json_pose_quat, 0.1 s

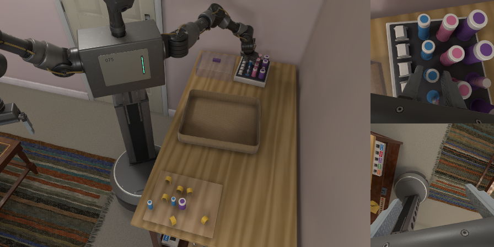R 431 -424 472, 0 0 -100, 0 -100 0, 110. L -178 851 92, -27 42 -87, 84 54 0, 33. Base. Camera 1153 -28 1194, -63 19 -75, 29 96 1
{"right": {"position": [0.431, -0.424, 0.472], "rotation": [0.002, 1.000, 0.001, 0.000], "gripper": 0.110}, "left": {"position": [-0.178, 0.851, 0.092], "rotation": [0.228, -0.464, -0.847, -0.122], "gripper": 0.033}, "base": [0.000, 0.000, 0.000]}

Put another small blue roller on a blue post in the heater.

{"right": {"position": [0.431, -0.425, 0.472]}, "left": {"position": [-0.179, 0.850, 0.102]}}
